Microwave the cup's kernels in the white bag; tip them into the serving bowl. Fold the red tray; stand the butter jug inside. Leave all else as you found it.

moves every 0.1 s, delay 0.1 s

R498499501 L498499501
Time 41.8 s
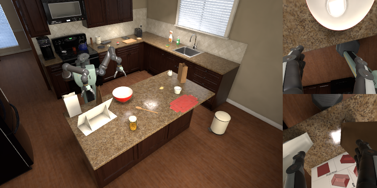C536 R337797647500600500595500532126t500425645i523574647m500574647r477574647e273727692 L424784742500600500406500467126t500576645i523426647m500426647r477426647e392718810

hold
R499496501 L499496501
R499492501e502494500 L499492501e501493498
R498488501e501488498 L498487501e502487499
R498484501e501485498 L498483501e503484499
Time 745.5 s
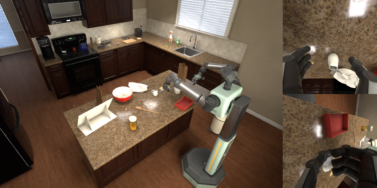C536 R676801716447571454446430453000t500499645i523511608m500511608r477511608e769731693 L570814687484594529412500452099t500559645i523443647m500442647r477443647e592724594

R502498500500501500500
L499500498501500500500
hold
hold
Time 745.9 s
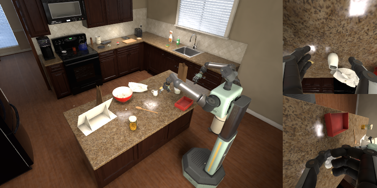C536 R678800718446571455445430454000t500499645i523511608m500511608r477511608e770730692 L570814687483594530412500452099t500559645i523443647m500442647r477443647e592724593

R501499498
hold
L500500497
R500498497 L500500496
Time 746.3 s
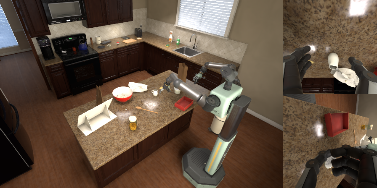C536 R678800718446571455445430454000t500499645i523511608m500511608r477511608e770730692 L571814687483594530412500452099t500559645i523443647m500442647r477443647e591724593

hold
R500499498
hold
hold
B505500500
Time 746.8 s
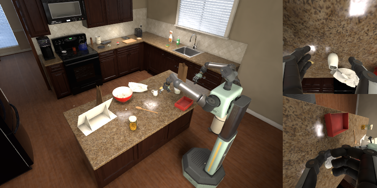C536 R678800717446571455445430454000t500499645i523511608m500511608r477511608e770730692 L571814686483594530412500452099t500559645i523443647m500442647r477443647e591724593

B516500500
B527500500
R496502502500500499500 B535500500
R497502502 B539500500
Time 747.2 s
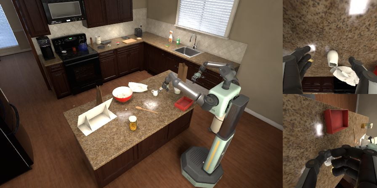C536 R673799723446571455446430454000t500499645i523511608m500511608r477511608e766730697 L566813692483594530412500452099t500559645i523443647m500442647r477443647e587725598

B540500500
B537500500
B529500500
B518500500
